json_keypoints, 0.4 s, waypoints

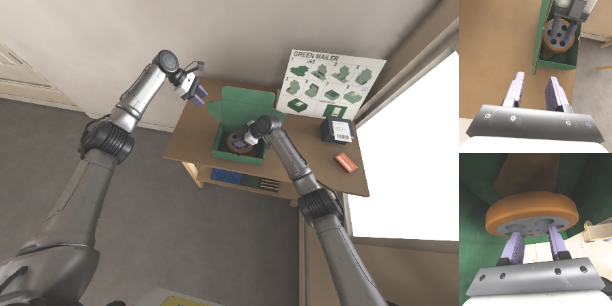R 607 45 81, 0 62 -79, -100 0 0, 44. L 688 230 217, 0 -63 -78, -100 1 0, 40. Base. Head 12 63. Camera 222 12 690, 45 9 -89, 20 -98 0
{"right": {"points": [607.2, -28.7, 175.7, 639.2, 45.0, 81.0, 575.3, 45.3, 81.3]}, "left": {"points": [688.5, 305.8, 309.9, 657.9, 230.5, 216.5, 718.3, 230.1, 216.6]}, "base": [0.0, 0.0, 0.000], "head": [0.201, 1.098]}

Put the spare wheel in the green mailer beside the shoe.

{"right": {"points": [607.8, -29.4, 140.3, 646.8, 44.3, 45.6, 568.9, 44.7, 45.9]}, "left": {"points": [688.9, 306.2, 310.2, 658.7, 231.0, 216.8, 718.4, 230.6, 216.9]}, "base": [0.6, 0.0, 0.000], "head": [0.202, 1.097]}
